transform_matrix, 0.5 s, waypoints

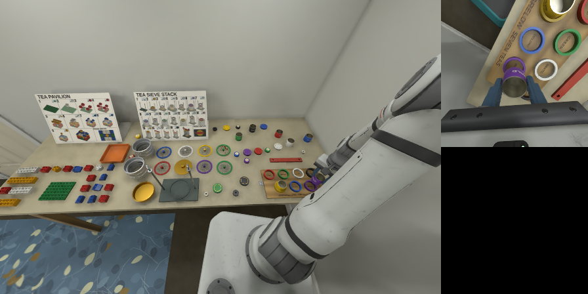R 381 -250 104, 0 0 -100, 68 73 0, 42. Base. Head 8 51. Camera -1 161 731, 62 9 -78, 14 -99 0
matrix: -0.729 0.684 -0.004 0.381 0.684 0.729 0.002 -0.250 0.004 -0.001 -1.000 0.104; gripper: 0.042
base: 0.000 0.000 0.000
head: 0.144 0.893

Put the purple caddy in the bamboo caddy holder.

matrix: -0.729 0.684 -0.003 0.380 0.684 0.729 0.002 -0.250 0.004 -0.001 -1.000 0.053; gripper: 0.032
base: 0.000 0.000 -0.001
